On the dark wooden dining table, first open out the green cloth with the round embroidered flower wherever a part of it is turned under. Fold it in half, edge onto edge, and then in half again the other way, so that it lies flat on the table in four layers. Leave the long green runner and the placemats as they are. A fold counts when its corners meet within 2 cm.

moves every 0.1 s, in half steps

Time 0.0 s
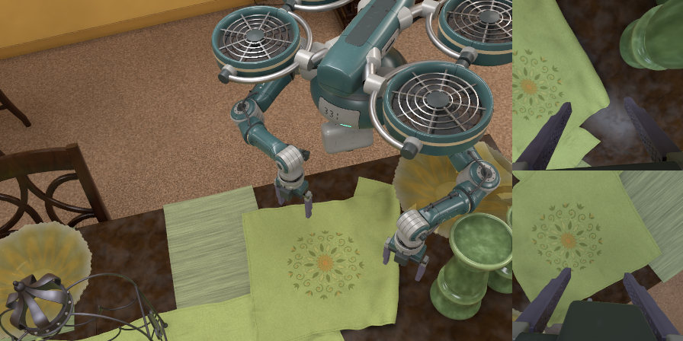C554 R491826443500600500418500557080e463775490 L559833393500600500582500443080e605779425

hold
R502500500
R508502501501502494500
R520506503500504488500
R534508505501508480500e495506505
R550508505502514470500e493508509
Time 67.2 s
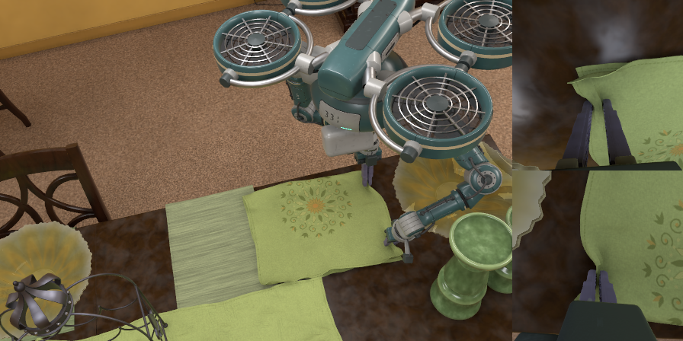C554 R552881496498596471402492480005e505827541 L562881439488596527401491487013e616800441

L492504501500500502493
L496504501500500502494
L498504502500500502493
L496504501500500500494
L500504502500500500495
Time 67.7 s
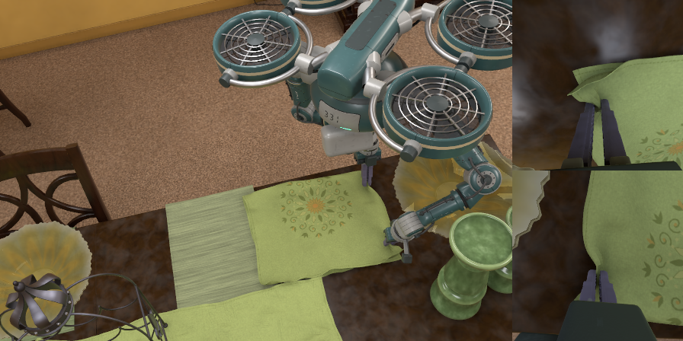C554 R552881496498596471402492480005e505827541 L561881439487596526401490487010e616800441

L500504502500500500495
L500504502500500500495
hold
hold
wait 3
R493502503e495498493 L500502502
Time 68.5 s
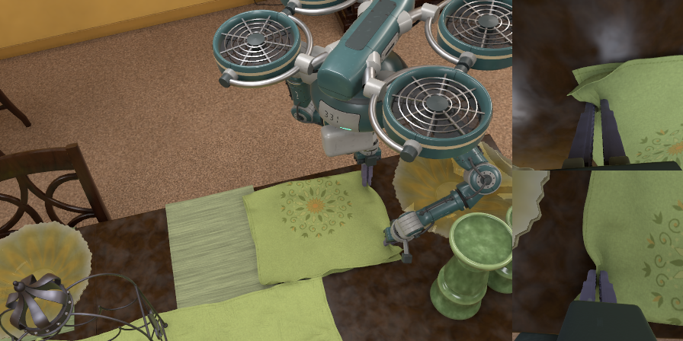C554 R552881496498596471402492480005e505827541 L561881439487596526401490487009e616800441

R493492503e495488493 L500490502e498490502
R496476501e496472497 L500474500e500474502
R500458500e500460500 L500458500e500458500
R500446500e502454500 L500446500e502450498
R500446500e502454500 L500446500e502450498
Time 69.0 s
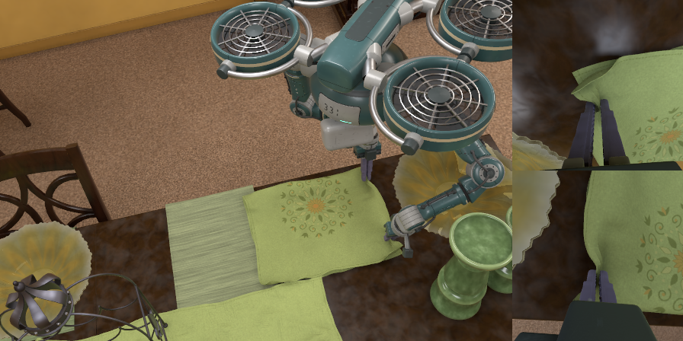C554 R551872496498596472402492480005e504820540 L561872439487596526401490487009e616793441

R500452500e502454500 L500452500e500454500
R500456500e500456500 L500456500e500456500
R500458500e500456500 L500458500e500456500
R500458500e500456500 L500458498e500456500
R500460500e500456500 L500458498e500458500
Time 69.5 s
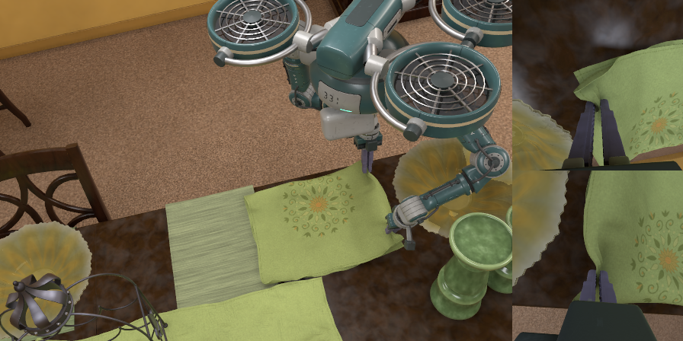C554 R551861496498596471402491480005e504809540 L561862439487596526401491487009e616781441

R500458500e500456500 L500458500e500456500
R500460500e500456500 L500460502e500458502
R500470500e498456500 L500470500e495462503
R500484500e498472500 L500484500
hold
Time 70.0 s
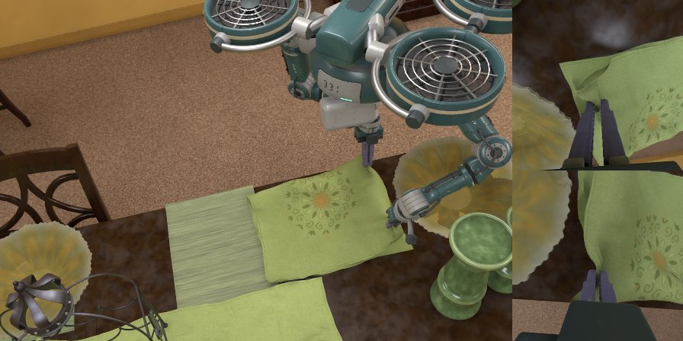C554 R551853496497596472402491480005e504798540 L561853439487596527401491487009e616772441

hold
hold
hold
hold
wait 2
L504522503500498498500
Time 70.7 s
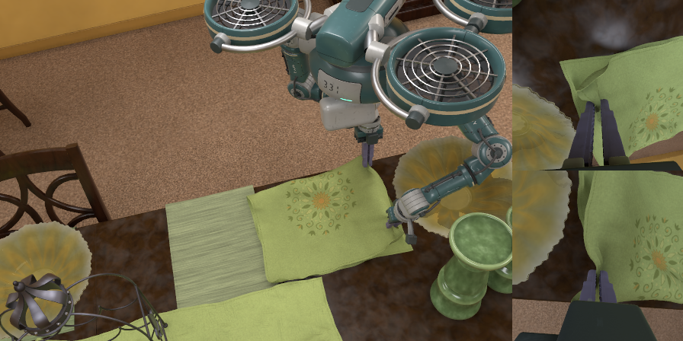C554 R551853496498596471402492480005e504798540 L561853439487596526401491487009e616772441

L507546507501498496500
L508564513501496494500
L510570514499494494500
L510574516
L509570520
